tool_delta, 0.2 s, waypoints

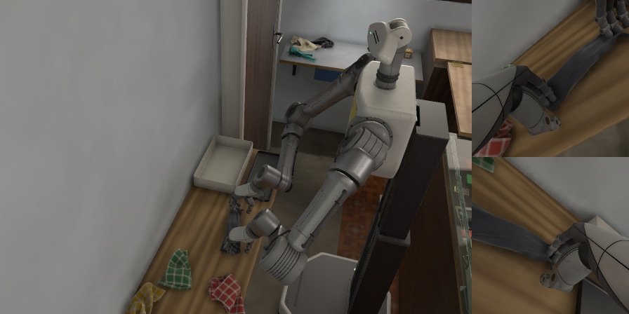R 43 1348 1196, 7 100 -3, -95 7 29, 33, tips 15 27 134, 24 80 135, 6 74 135, -11 74 131. L 32 1351 999, 8 100 -2, 96 -8 -28, 30, tips 15 -27 134, 24 -74 135, 7 -74 135, -12 -74 131. Base. Camera 1371, 1 66 75, 100 -1 0

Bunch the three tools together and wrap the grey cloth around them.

R501495500501500500498t500500501i501496501m500500500r500500500 L499504500499500500501t500500500i500500500m500500501r500500500 B500500500
